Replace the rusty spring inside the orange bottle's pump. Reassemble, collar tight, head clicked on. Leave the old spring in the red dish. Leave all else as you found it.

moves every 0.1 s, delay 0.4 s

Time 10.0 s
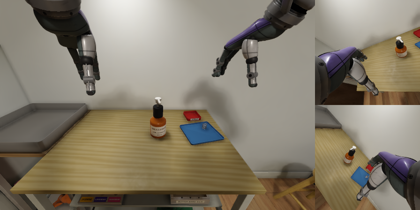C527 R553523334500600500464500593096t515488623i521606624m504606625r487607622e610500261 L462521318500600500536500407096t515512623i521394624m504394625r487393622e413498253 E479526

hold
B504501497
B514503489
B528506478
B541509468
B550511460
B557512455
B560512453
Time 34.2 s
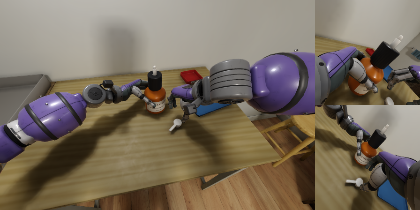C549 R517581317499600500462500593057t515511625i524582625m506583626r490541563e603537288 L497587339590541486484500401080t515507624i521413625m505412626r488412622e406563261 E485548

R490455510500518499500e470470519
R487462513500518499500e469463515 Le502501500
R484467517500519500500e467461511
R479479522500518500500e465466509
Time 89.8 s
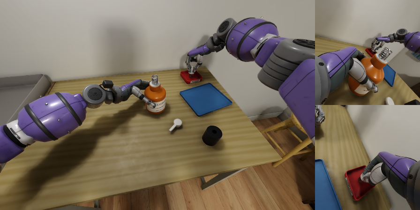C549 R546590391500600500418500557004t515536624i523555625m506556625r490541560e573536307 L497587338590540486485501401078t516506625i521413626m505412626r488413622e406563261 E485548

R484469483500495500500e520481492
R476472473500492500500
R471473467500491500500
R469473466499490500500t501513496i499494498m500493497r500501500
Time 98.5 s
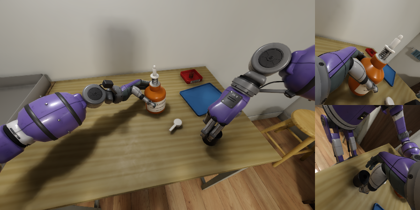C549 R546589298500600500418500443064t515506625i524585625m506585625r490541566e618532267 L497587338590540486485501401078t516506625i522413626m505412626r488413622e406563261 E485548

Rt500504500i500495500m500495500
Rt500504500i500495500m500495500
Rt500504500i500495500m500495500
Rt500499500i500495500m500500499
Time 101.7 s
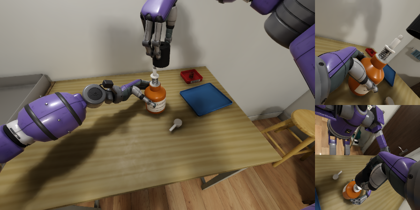C549 R499539335500600499446499416043t515515624i524573625m507574625r490542556e557513310 L497587338590540486485501401078t516506625i522413626m505412626r488413622e406563261 E485548

R501506501
hold
hold
hold
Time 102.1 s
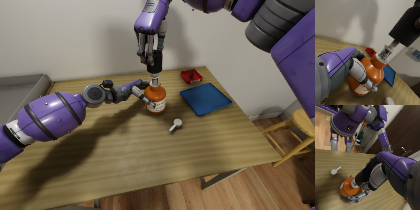C549 R497547337500600499450499413043t515515624i524573625m507574625r490543556e556516310 L497587338590540486485501401078t516506625i522413626m505412626r488413622e406563261 E485548

Lt500473503i499519498r499504500
R500500500500499500500
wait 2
R500504500500497500500
R500509500500494501500
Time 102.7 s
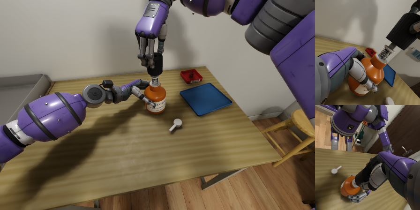C549 R497548337500600500450500413043t515515624i524573625m507574625r490543556e556516310 L497587338590540486485501401078t516506625i522413626m505412626r488413622e406563261 E485548

R500511500500493501500
R500511500500492501500
R500512500500491500500
R500513500500491500500
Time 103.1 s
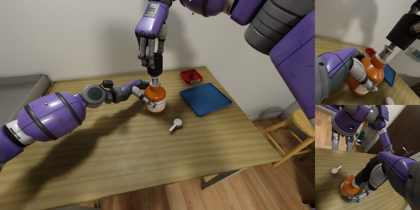C549 R497549336499600500453500412043t515515624i524573625m507574625r490543556e555517311 L497587338590540486484501401078t516506625i522413626m505412626r488413622e406563261 E485548

R500514500500492500500
R500513500500493500500
R500512501500495500500
R500510501500497500500
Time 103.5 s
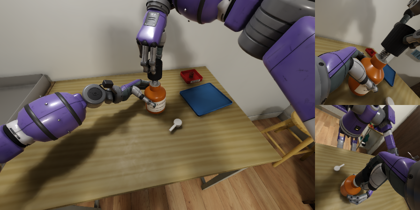C549 R497554336498600500465499406043t515515624i524573625m507574625r490543556e553520311 L497587338590540486484501401078t516506625i522413626m505412626r488413622e406563261 E485548

R500509500
R500508500
R500506501
R500502500
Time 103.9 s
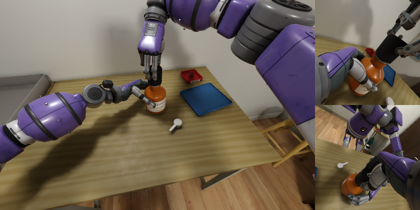C549 R497560336498600499473499404043t515515624i524573625m507574625r490543556e551522312 L497587338590540486484501401078t516506625i522413626m505412626r488413622e406563261 E485548

hold
hold
R499501501500508499500e506495499
R499501501500517498500
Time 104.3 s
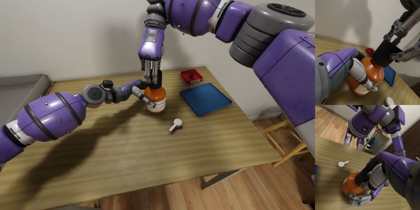C549 R497562336498600500474499404043t516515624i524573625m507573625r490543556e552524312 L497587338590540486484501401078t516506625i522413626m505412626r488413622e406563261 E485548

R499500501500526499500
R500500501501534500500
R500501501501542500500
R500501502500549500500e547498488
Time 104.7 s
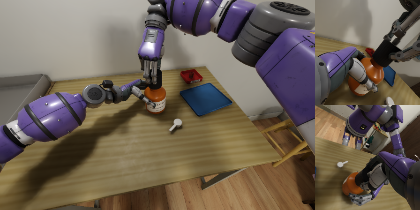C549 R497563336500600500462500407043t516515624i524573625m507573625r490543556e554523311 L497587338590540486484501401078t516506625i522413626m505412626r488413622e406563261 E485548

R500501502500551500500
R500501502500551500500
R500501502500550501500e533487483
R501501502500549501500
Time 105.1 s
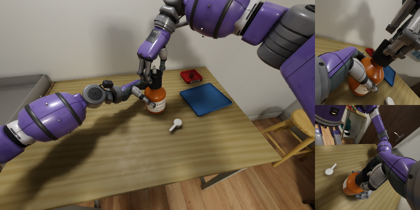C549 R497563337501600500416501445043t516515624i524573625m507573625r490543556e571523308 L497587338590540486484501401078t516506625i522413626m505412626r488413622e406563261 E485548

R501501501500548500500
R500501501500545500500
R500501501500546500500e499481496
R501501501500546500500
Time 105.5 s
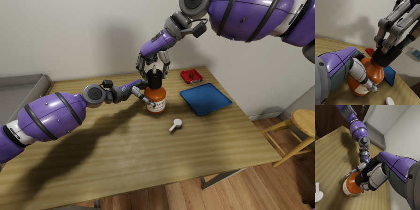C549 R497563337500600500402500518043t516515624i524573625m507573625r490543556e586518301 L497587339590540486484501401078t516506625i522413626m505412626r488412622e406563261 E485548

R501501501500548500500
R501501501499550500500e471482509 Lt499473503i498520498r501505500
R501501501499551500500
R501501501500551499500
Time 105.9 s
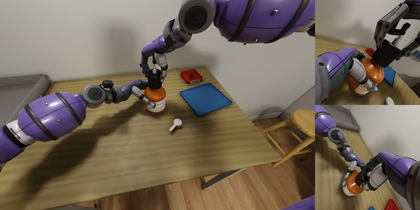C549 R497563337500600500434500575043t515515624i524573625m507573625r490543556e586510299 L497587338590540486484501401078t516506625i522413626m505412626r488412622e406563261 E485548

R500501500500552499500e452487511
R500501500500552499500
R501501500499552499500
R501501500499552500500e454492502
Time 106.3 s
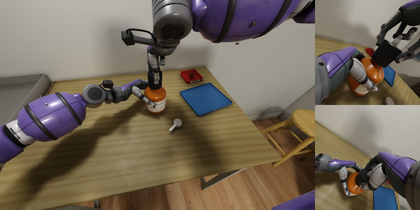C549 R498563338499600500503500600043t515515624i524572625m507573625r490543556e572504303 L497587338590540486484501401078t516506625i521413626m505412626r488413622e406563261 E485548

R500501499499552500500e454484496
R500501499499553499500e454487494
R500501499499551499500m499491497e463497496
R500501499500551500500
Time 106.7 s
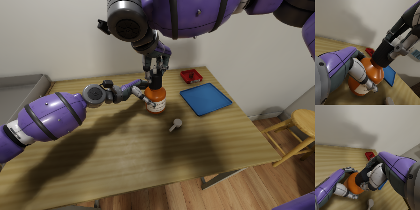C549 R498563338499600500571500570043t515515624i524572625m507573625r490543556e553501306 L497587338590540486484501401078t516506625i521413626m505412626r488413622e406563261 E485548

R500501499500547500500e479511501
R499501499500536500500e481502497
R499501500500525500500e483493493
hold
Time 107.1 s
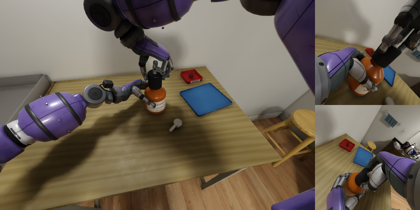C549 R498563337500600500600500499043t515515624i524572625m506573625r490543556e537499305 L497587338590540486484501401078t516506625i521413626m505412626r488413622e406563261 E485548

R500500500500503500500
hold
hold
R500501501500498501500t500510499i499496499m500495499
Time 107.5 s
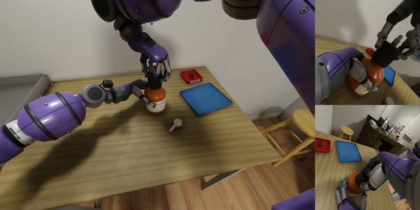C549 R498563337501600500592500461043t516515624i524572625m506573625r490543556e530498303 L497587338590540486484501401078t516506625i521413626m505412626r488413622e406563261 E485548

Rt500501500i500499500m500499500
R500501501500497500500t500499500i500501500m500501500
R499501500500493500500t500499500i500502500m500502500
R499501500500483500500t500498500i500502500m500502500
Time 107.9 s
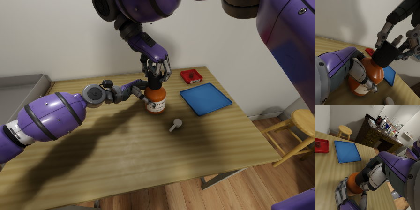C549 R498563337500600500592500461043t516515624i524573625m506573625r490543556e531498303 L497587338590540486484501401078t516506625i521413626m505412626r488413622e406563261 E485548

R500500501500472500500t500497500i500502500m500502500e507487495
R500500501500459500500t499495500i500508500m500507500r500499503
R500500501500452500500t499498500r500498506e525489499
R500500501500449500500t499500500i500505500m501505500r500497507
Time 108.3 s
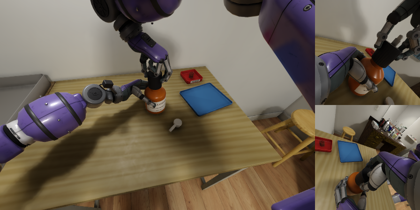C549 R498563337500600500596500473048t516513624i524575625m506575625r490543556e531497303 L497587338590540486484501401078t516506625i521413626m505412626r488413622e406563261 E485548

R500500500500449500500t500502500r500498506e537496501
R500500500500448500500r500499504e544504503
R500500500500447500500e551512504
R500500500500448500500e553521504
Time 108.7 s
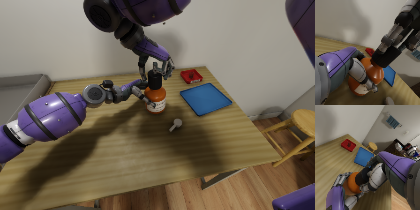C549 R498563337500600500591500541058t515509624i524583625m506582625r490541561e541492302 L497587338590540486484501401078t516506625i521413626m505412626r488413622e406563261 E485548

R500500501500449500500r500500501
R500500501500449501500
R500500500500447500500
R500501501500448500500e541518489
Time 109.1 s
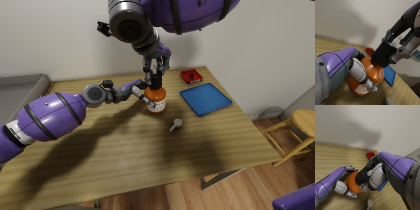C549 R498563337500600500535500594057t515511624i524583625m507583625r490540565e562497303 L497587338590540486484501401078t516506625i521413626m505412626r488413622e406563261 E485548

R500501501499450500500
R500500501499454501500
R500500501499457501500
R500501501499457500500e506514501
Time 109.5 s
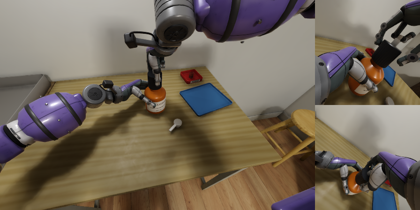C549 R498563337501600501459500591057t515511624i524583625m507583625r490540566e581504300 L497587338590540486485501401078t516506625i521413626m505412626r488413622e406563261 E485548

R500501501500458500500e497511505
R500501501500458500500
R500501501500454500500
R500501501500450500500e473516517
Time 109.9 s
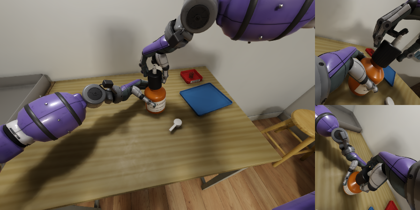C549 R498563337501600500411501546057t515511624i524583625m507583625r490540566e588511298 L497587338590541486485501401078t516506625i521413626m505412626r488413622e406563261 E485548

R500500500500447500500
R500500500500446500500
R500501500500448500500e451505516
R499501500500448499500
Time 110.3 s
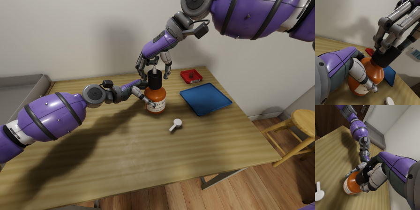C549 R498563337501600500402501480057t515511624i524583625m507583625r490540566e581518303 L497587338590541486485501401078t516506625i521413626m505412626r488413622e406563261 E485548

R499500500500457499500
R500500500500467499500e464497504
R501500501501481499500
R501500501501493499500
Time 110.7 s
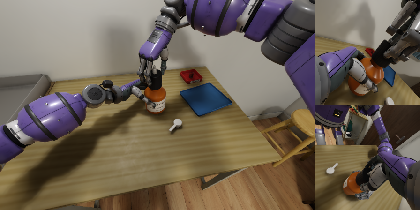C549 R498563337499600500445499417057t515511624i524583625m507583625r490540566e561521310 L497587338590540486485501401078t516506625i521413626m505412626r488413622e406563261 E485548

hold
hold
hold
hold
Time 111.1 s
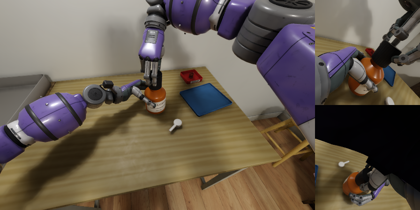C549 R498563337499600500474499403057t515511624i524583625m507583625r490540566e551521311 L497587339590540486485501401078t516506625i521413626m505412626r488413622e406563261 E485548

R499500501t500505500i500495500m500495500
R498500501500502500500
R499500501500504500500t500505500i500495500m500495500
R500501501500507500500t500499500i500495500m500495500
R500501500500516500500i500495500m500495500
R500500500500528500500t500499500i500498500m500501500
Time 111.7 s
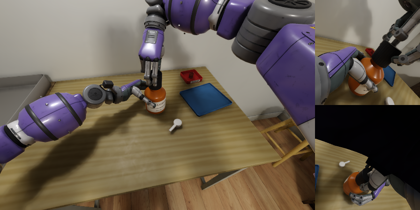C549 R498563337500600500474500404052t515513624i524580626m507580625r490540566e551521311 L497587339590540486485501401078t516506625i521413626m505412626r488413622e406563261 E485548

R500500501500541500500t500507499i499498499m500498499r500500499e543497493
R500501502500551500500t501514498i499495499m500495499r500500497
R500500501500555500500t501518497i499492498m499492498e552492483
R500500501500555501500i499491499r500500497
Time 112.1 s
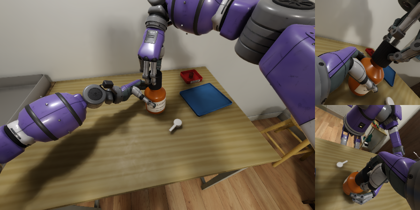C549 R497563337500600500456500410047t515513625i524575626m507575625r490540566e558522311 L497587339590540486485501401078t516506625i521413626m505412626r488413622e406563261 E485548

R500500501500553501500t501517497i499490498m500491498r500500497
R500500501500550501500e529479481
R500500501500546501500r500500497
R500500500500543501500r500501497e508472487
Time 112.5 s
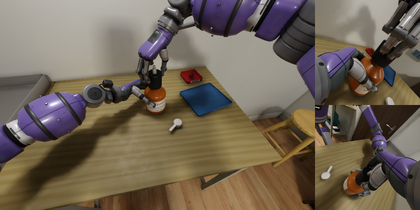C549 R497563337501600500407501464043t515517624i524575625m506575625r490540563e579518304 L497587338590540486484501401078t516506625i521413626m505412626r488413622e406563261 E485548

R500500500500541501500e502480492
R500500500500543500500e497495500
R500500501500544500500i498491499r500501498e491508508
R500500501500547500500e483506512
